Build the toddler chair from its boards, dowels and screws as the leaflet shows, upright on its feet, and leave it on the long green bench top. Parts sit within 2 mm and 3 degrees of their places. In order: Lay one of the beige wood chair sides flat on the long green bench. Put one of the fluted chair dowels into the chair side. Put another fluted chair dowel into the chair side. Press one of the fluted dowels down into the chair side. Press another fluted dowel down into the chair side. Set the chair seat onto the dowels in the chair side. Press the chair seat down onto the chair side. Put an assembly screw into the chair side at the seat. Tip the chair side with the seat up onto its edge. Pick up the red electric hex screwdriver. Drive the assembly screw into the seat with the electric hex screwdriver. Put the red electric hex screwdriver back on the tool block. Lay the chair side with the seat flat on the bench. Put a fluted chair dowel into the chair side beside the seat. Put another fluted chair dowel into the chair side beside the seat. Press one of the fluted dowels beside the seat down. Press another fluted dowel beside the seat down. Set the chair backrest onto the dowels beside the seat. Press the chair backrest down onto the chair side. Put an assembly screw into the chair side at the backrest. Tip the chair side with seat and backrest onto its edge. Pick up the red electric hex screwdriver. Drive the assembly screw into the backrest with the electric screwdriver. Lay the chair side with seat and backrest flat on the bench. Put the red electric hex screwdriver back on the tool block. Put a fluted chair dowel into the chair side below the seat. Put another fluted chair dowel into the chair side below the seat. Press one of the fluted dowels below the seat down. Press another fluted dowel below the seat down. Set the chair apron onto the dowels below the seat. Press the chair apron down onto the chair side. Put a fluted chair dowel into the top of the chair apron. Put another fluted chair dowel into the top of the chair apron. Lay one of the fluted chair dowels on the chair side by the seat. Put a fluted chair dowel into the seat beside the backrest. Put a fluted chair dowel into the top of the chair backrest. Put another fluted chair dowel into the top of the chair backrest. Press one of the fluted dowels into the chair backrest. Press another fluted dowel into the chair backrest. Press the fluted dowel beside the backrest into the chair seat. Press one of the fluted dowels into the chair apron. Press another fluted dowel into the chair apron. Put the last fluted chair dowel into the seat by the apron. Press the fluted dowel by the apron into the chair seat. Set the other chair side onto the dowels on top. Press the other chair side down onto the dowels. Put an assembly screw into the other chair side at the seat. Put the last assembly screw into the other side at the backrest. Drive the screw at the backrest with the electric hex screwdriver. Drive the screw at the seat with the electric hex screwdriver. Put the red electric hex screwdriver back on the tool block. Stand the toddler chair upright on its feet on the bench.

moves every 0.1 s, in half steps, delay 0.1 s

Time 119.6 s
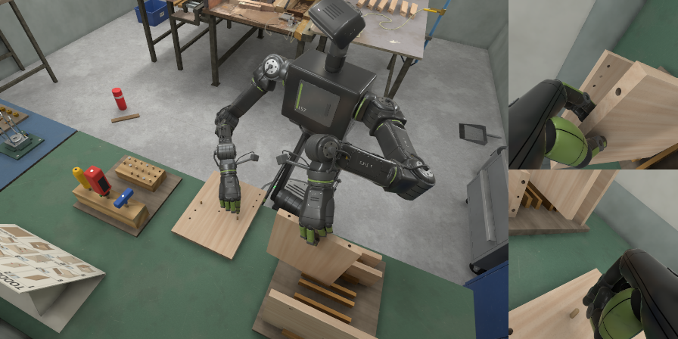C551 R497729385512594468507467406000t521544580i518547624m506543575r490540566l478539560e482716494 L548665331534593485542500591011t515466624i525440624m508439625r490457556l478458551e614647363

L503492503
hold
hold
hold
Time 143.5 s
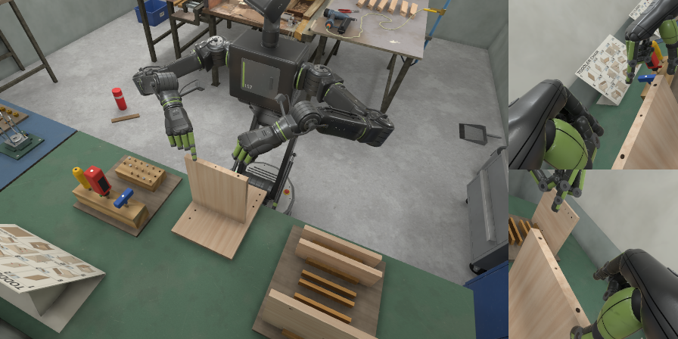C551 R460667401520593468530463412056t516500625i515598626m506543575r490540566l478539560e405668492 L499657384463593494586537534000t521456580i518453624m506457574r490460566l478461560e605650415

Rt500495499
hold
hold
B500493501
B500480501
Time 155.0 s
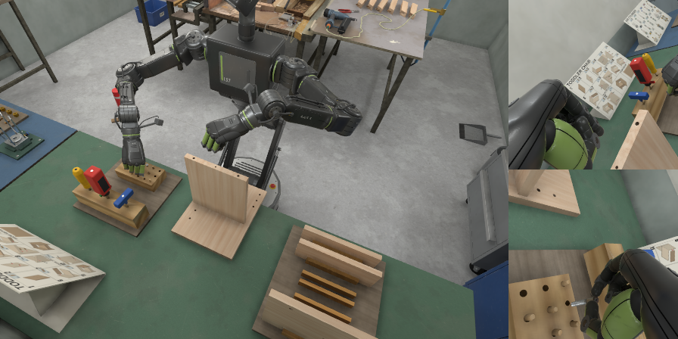C551 R401719420484598494534500406000t518535606i519556607m506544567r490542560l479540554e378679517 L476657395463593494586537535000t521456580i518453624m506457574r490460566l478461560e583650426

R501498503
hold
Li499499500
Lt500500508i499491503m500500504r500500501
Lt498508529i498474505m499498521r500501513l501502505
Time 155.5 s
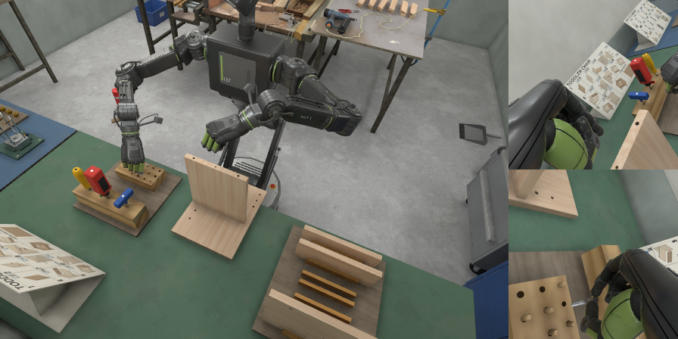C551 R401718420484599494534500406000t518535606i519556607m506544567r490542560l479540554e378679517 L476657395463593494586537535000t521456580i517453624m506457574r490460566l478461560e583650426

Lt496532542i500455503m498477542r499493537l500500526
Lt495551532i503453498m498445543r497456552l497475546
Lt496545513i504468495m499448526r498439540l493445539
Lt498527500i504483496m500465507r499450515l494442516
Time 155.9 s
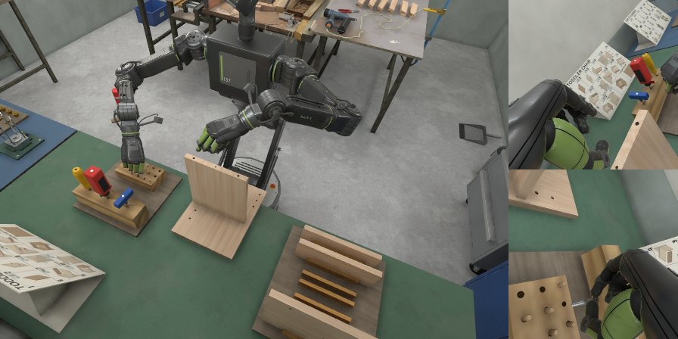C551 R401718420484599494534500406000t518535606i519556607m506544567r490542560l479540554e378679517 L476657395463593494586537535048t517485623i517411628m504433619r489450607l477460590e583650426

Li502493498m500483500r500473500l499465497
Lt500504499r500487498l501486495
Lr500493499l500491496
L506500502499500502500t500491501i500505501m500506500r500505499l500506503
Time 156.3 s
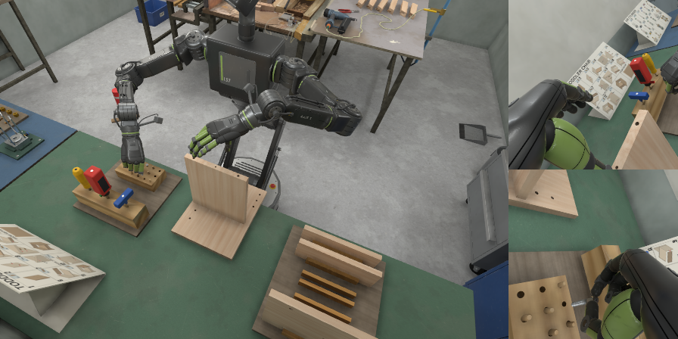C551 R401718420484599494534500406000t518535606i519556607m506544567r490542560l479540554e378679517 L476657395463593494586537535096t515512623i521394624m504394625r488396622l473402605e583650426

L532514502493498512500t500484501i500512501m500512500r500512500
L559530502486496524500t500485501i500514501m500512500r500511500l500510504
L567538510483496532500t500488500i500511500m500512500r500512500l500511502
L559538519483496532500t500487500i500511500m500512500r500511500l500512501
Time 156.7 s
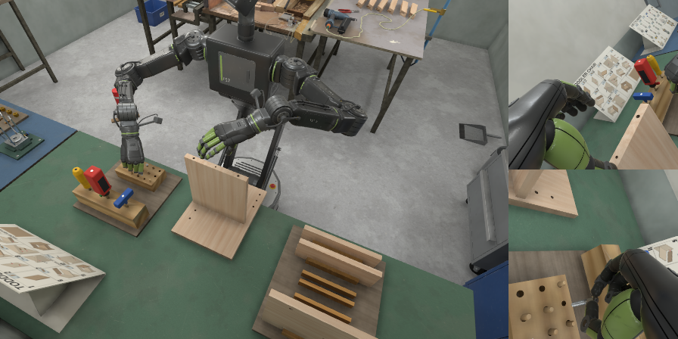C551 R401718420484599494534500406000t518535606i519556607m506544567r490542560l479540554e378679517 L482660394455588489582546534077t515497624i521406626m504405625r488405622l473408608e592654431

L545542527485496533500t500487500i500511500m500512500r500511500l500510500
L535544531485496531500t500495500i500511500m500512500r500512500l500504500
L522534526489496522500t500497500i500505500m500505500r500505500l500502500
L511522520494498510500t500498500i500505500m500505500r500505500
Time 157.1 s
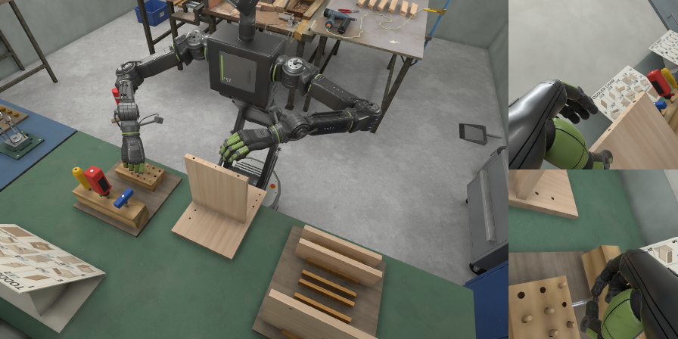C551 R402718421484599494534500406000t518535606i519556607m506544567r490542560l479540554e378679517 L492668399435573477567568529049t515484625i521420626m504420626r488419622l472421609e608659446

L506516513497500507500t500497500l500501500
L506516511498500506500t501488498i500508499m500505499
L507516514498500506500t500499500i500501500m500501500
Re502500501 L507514516497500507500e508514512
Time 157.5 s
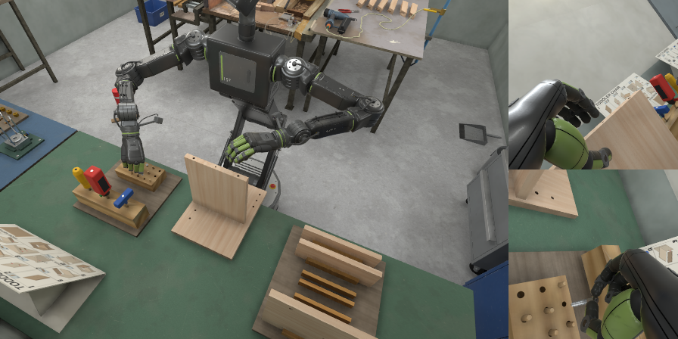C551 R401718420484599494534500406000t518535606i519556607m506544567r490542560l479540554e378679517 L494673401431567474561574528039t515480624i521426625m504425625r488424622l472422609e612660450

L505514515495500507500
L506516513495500507500
L507516514495498507500
L507520516497498507500
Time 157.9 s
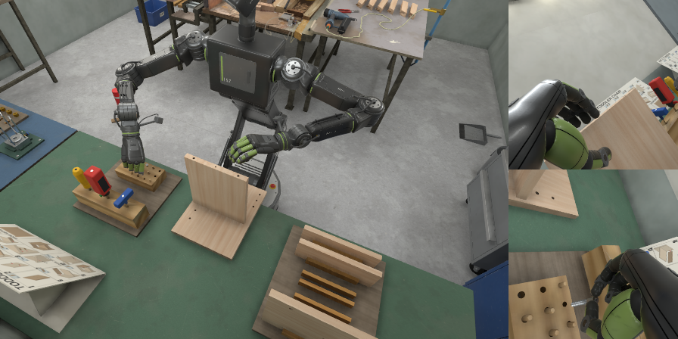C551 R402718421484599494534500406000t518535606i519556607m506544567r490542560l479540554e378679517 L496676404427563472557578525041t515481624i521426626m504425625r488424622l472422609e614662453

L509524516497498507500
L510528517495498507500e508522518
L512528518495498507500e506602545
L514534519496498509500e504606549
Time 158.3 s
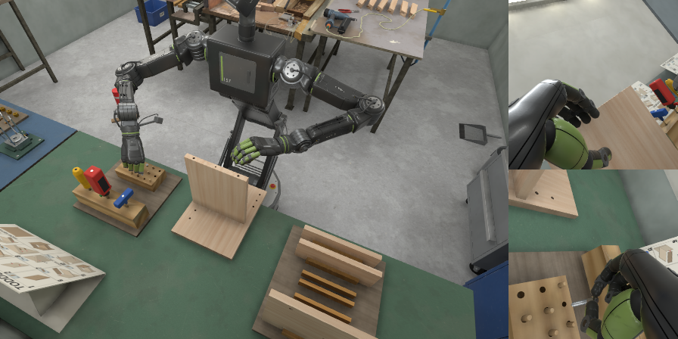C551 R402718420484599494534500406000t518535606i519556607m506544567r490542560l479540554e378678517 L497680406424559470553581524041t515481624i521426626m504425625r488424622l472422609e615663455

L527544513496492511500e506590554
L539562520492490514500e514572566
L542582536490492520500
L537592547489496522500
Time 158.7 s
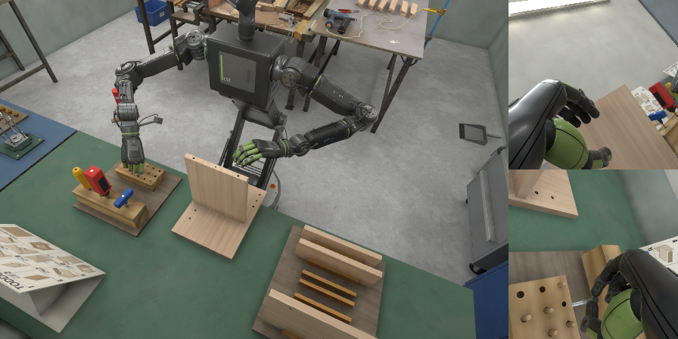C551 R401718420484599494534500406000t518535606i519556607m506544567r490542560l479540554e378678517 L500688410421551467546586521041t515481624i521426626m504425625r488424622l472422609e616678463

L532594549488498523500
L530596549488498523500
L530596549488496523500
L530594549487496523500
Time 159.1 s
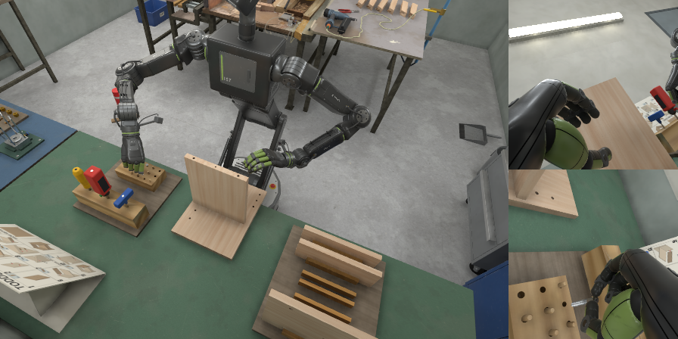C551 R402718420484599494534500406000t518535606i519556607m506544567r490542560l479540554e378678517 L507707419414533461530594515041t515481624i521426626m504425625r488424622l472422609e616689475

L530594549488498523500
L528596548488498523500
L524596546489498522500
L509592536490498520500
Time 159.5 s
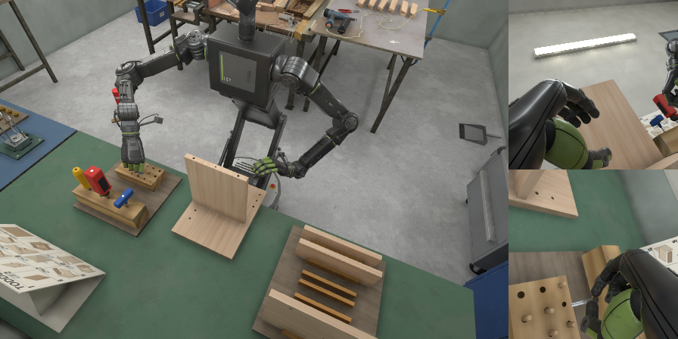C551 R402718421484599494534500406000t518535606i519556607m506544567r490542560l479540554e378678516 L514727428412514455512599506041t515481624i521426626m504425625r488424622l472422609e610703484

L483586517491500516500
L471564503494500510500
L481528499
hold
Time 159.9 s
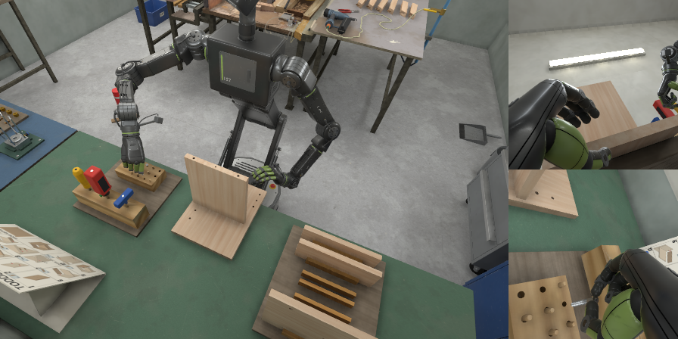C551 R402718421484599494534500406000t518535606i519556607m506544567r490542560l479540554e378678516 L513743433411501454501600500041t515481624i521426626m504425625r488424622l472422609e595718487

hold
L501498503
L488498491
L465496473
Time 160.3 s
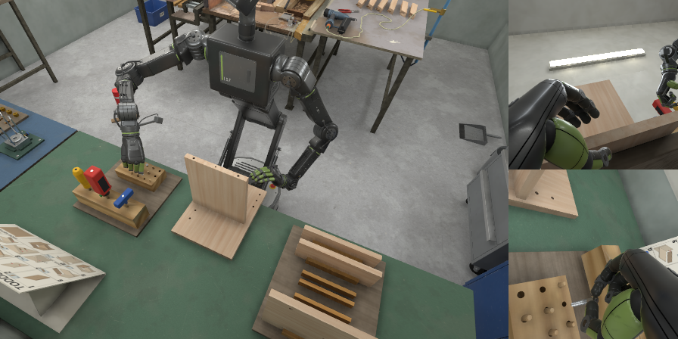C551 R402718421484599494534500406000t518535606i519556607m506544567r490542560l479540554e378678516 L512745433411500454500600500041t515481624i521426626m504425625r488424622l472422609e594718487

L450496463
L450498469
L453498477
L454498480
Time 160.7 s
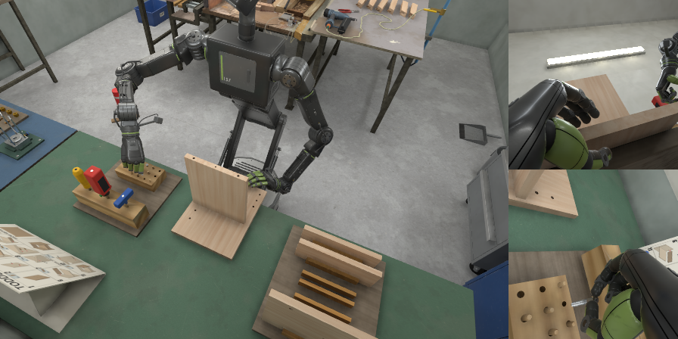C551 R401718420484599494534500406000t518535606i519556607m506544567r490542560l479540554e378678516 L503745426411500454500600500041t515481624i521426626m504425625r488424622l472422609e588722483

L464498481
hold
L498498499
Lt500495500i500506500m500505500r500505500l500505500
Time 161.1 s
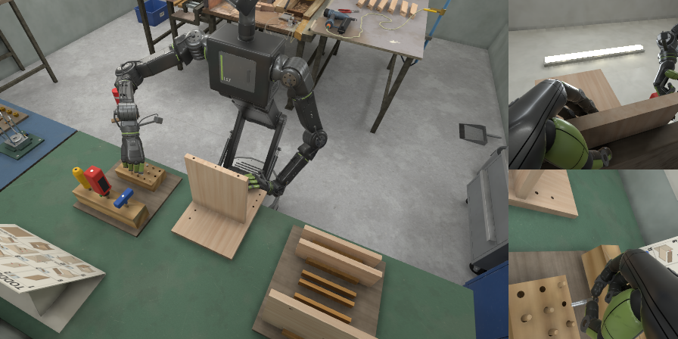C551 R401718420484599494534500406000t518535606i519556607m506544567r490542560l479540554e378678516 L496744422411500454500600500041t515481624i521426626m504425625r488424622l472422609e582724480

hold
Lt500495500i500506500m500505500r500506500l500504500
Lt500495500i500506500m500505500r500506500l500505500
Lt500496500i500506500m500505500r500506500l500505500
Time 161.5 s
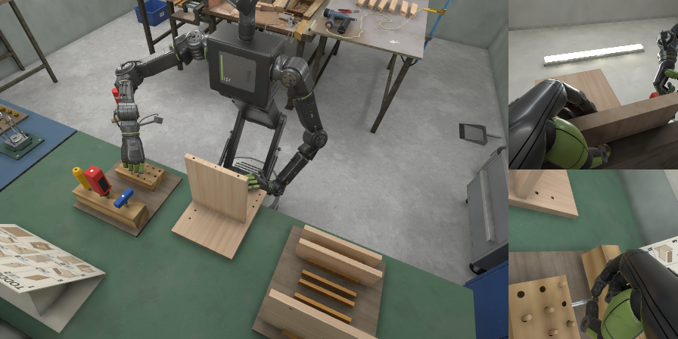C551 R401718421484599494534500406000t518535606i519556607m506544567r490542560l479540554e378678517 L496744422411500454500600500031t515477625i521431626m504430625r488429622l472427609e583724480

Lt500495500i500506500m500505500r500506500l500505500
Lt500495500i500506500m500505500r500506500l500505500
Lt500495500i500501500m500505500r500506500l500505500
Lt500495500m500506500r500506500l500506500
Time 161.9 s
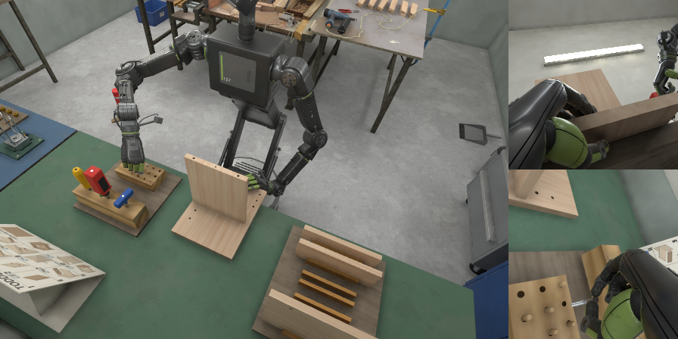C551 R401718421484599494534500406000t518535606i519556607m506544567r490542560l479540554e378678517 L496744422411500454500600500019t515471625i521437626m504436626r488437622l472433609e583724480

Lt500495500i500500499m500501500r500501499l500506500
Lt500491497i500508498m500503498r500503499l500507500
Lt503471488i499518494m500509496r500506498
Lt506456474i499527488m501515493r501508497l501504499
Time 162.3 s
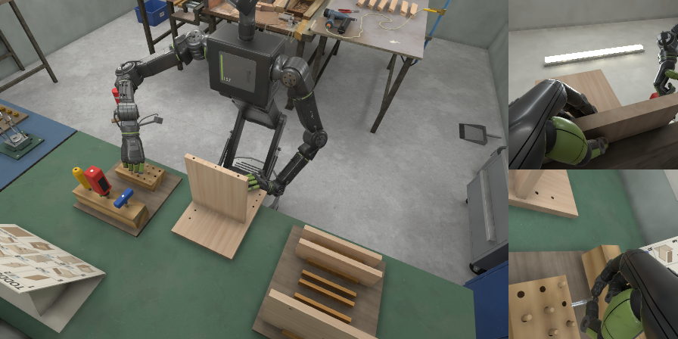C551 R401718421484599494534500406000t518535606i519556607m506544567r490542560l479540554e378678516 L496744422411500454500600499015t515468625i521438626m504438626r487438622l472440610e583724480

Lt507452468i499529485m501516492r501509496l502506498
Lt507451468m501516492
Li499529486r501508497l502505499
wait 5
L501498503
hold
hold
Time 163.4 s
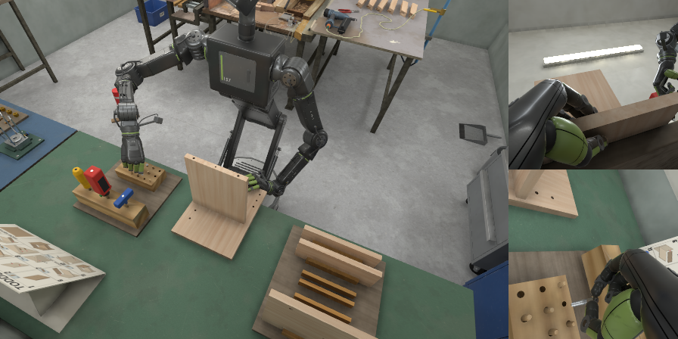C551 R401718420484599494534500406000t518535606i519556607m506544567r490542560l479540554e378678516 L496744422411500454501600499011t516466624i521440625m505440625r488440622l472441610e583724480

hold
hold
L500458496517500496500
L496418490530500489500
L495392481533498487500i498526487m500512494r500506498
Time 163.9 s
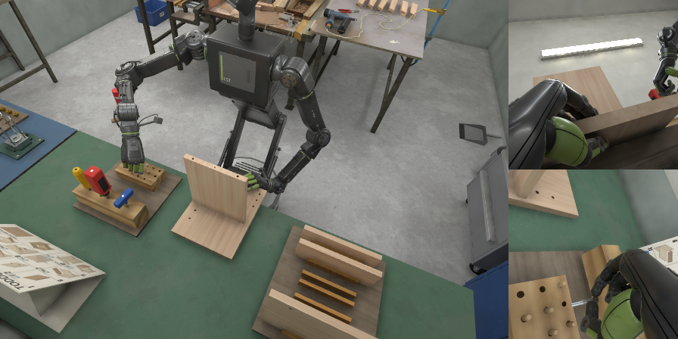C551 R401718420484599494534500406000t518535606i519556607m506544567r490542560l479540554e378678517 L496740422411507454504600507011t516468625i521443625m505442625r488442621l473442610e586722481

R504496500499498502500 L492394477533498487500
R521496491493492512500 L489394474533498487500
R541494480488484523500 L487398469533498487500
R553492476484482528500 L484406464533498487500
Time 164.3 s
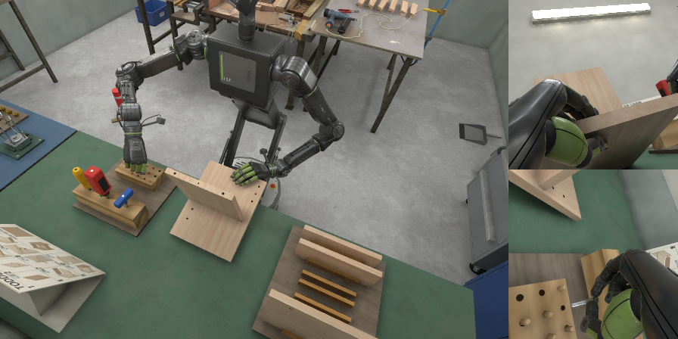C551 R404717419478597490538499408000t518535606i519556607m506544567r490542560l479540554e378678516 L493720417414529458516594532011t516468625i522442625m504442625r487442621l472442610e599713483

R555492477484482528500 L482412458533498487500
R553494476484480528500 L480418453533498487500
R551494475484480528500 L478426448533498487500
R551494475484482528500 L476434441533498487500
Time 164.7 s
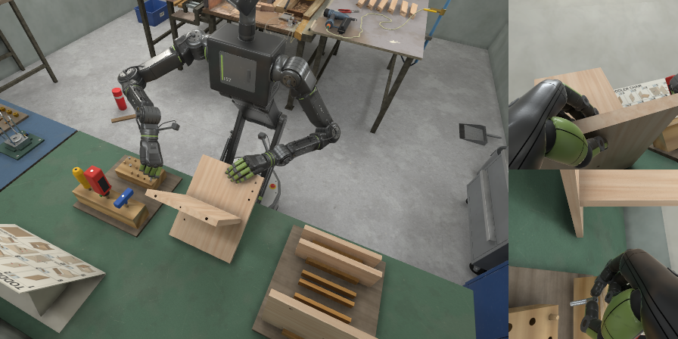C551 R414716412461589476551499414000t518535606i519556607m506544567r490542560l479540554e382680509 L489703408418547468526581553011t516468624i522442625m504442625r487441622l472442610e595716481

R550494477484482528500 L474440436536498486500
R551496475484480528500 L470448430536498484500
R549496474485480526500 L468456425536496484500
R549496474485482526500e521500470 L467464420536496484500
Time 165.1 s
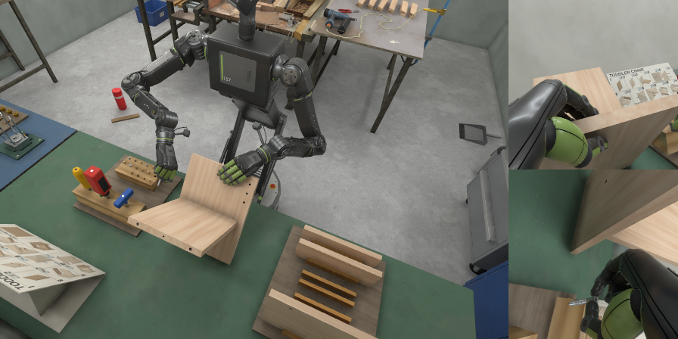C551 R425715406448575460563502422000t518535606i519556607m506544567r490542560l479540554e387682502 L483689396424562482534562571011t516468624i522442625m504441625r487441622l473442610e578720464

R549496474484482528500e523502468 L465474415536496484500
R549498474484480528500 L462484412537496483500
R549498474484480528500 L459494408538496481500
R548498472484482528500 L458502406538496481500
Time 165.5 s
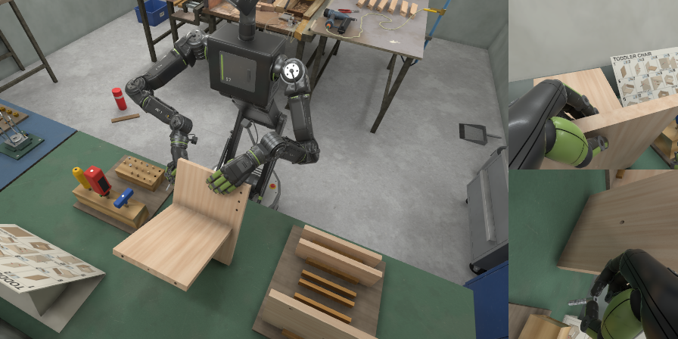C551 R435713400441558444572508431000t518535606i519556607m506544567r490542560l479540554e392683496 L477680380431572498539540583011t517468624i522442625m504441625r487441622l473442610e564708441

R546500471485482526500 L459508408537496483500t506450467i497527485m501514493r501507497l500504499
R545500473485482526500 L465518421532496485500
R547498474484480528500 L473526439525496486500
R548496476486480529500 L477530450522496487500
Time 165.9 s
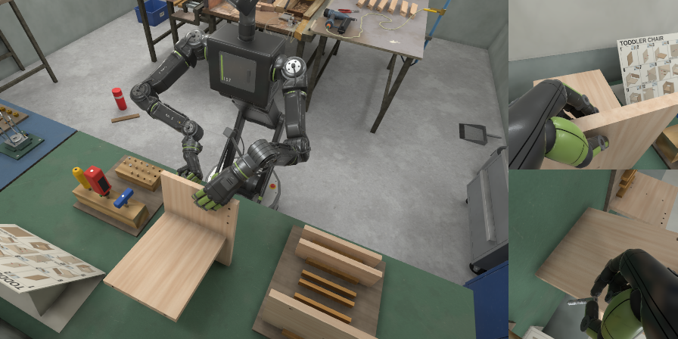C551 R445713394439538430579516440000t518535606i519556607m506544567r490542560l479540554e398685490 L469675364438577515543517589011t518467624i522441625m506441625r487442621l473442610e549689426

R546494476484482528500 L479532457522494489500
R545496475484482528500 L487534473514494491500
R546498477484480528500e527494476
R546496477484480528500
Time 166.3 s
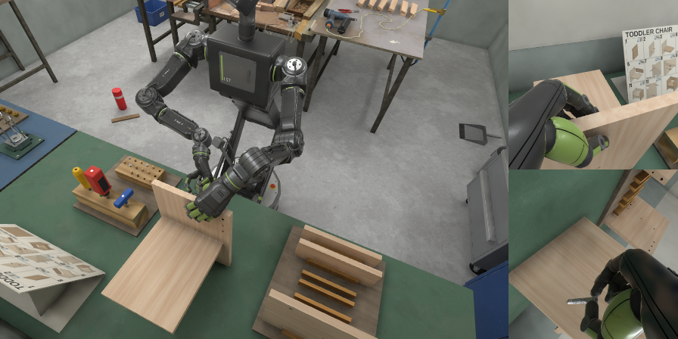C551 R455711387444517419582528449000t518535606i519556607m506544567r490542560l479540554e404686485 L466674356442579523544506590011t518467624i522441625m506441625r487441621l473442610e541678422

R545496475485480526500
R543498474485482526500
R543496474484482528500
R541498473486480529500
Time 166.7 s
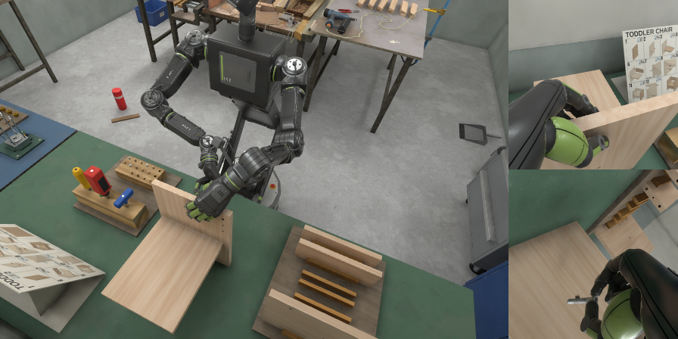C551 R465710381454497411581539457000t518535606i519556607m506544567r490542560l479540554e411685480 L466674356442578522544506590011t518467624i522441625m506441625r487441621l473442610e541678422

R536496469487482527500
R516496459491488518500
R499496454494492509500
R492498471
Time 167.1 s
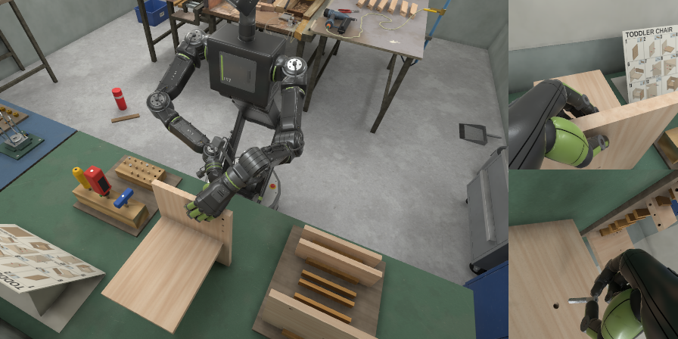C551 R471709373466482408578550462000t518535606i519556607m506544567r490542560l479540554e417684476 L466674356442578522544506590011t518467624i522441625m506441625r487441621l473442610e541678422

R495498491
R497498501500500500500
hold
hold
